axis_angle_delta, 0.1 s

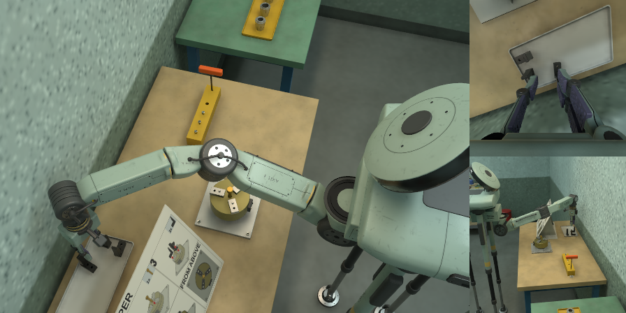R 845 234 105, 0 3 -100, 34 94 3, 36. Base. Camera 349 616 1351, 14 -52 -84, -96 -29 1

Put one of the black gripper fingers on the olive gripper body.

position: 1.9 1.8 -0.4; rotation: -0.37 -0.52 0.77 7.8
base: 0.0 0.0 0.0
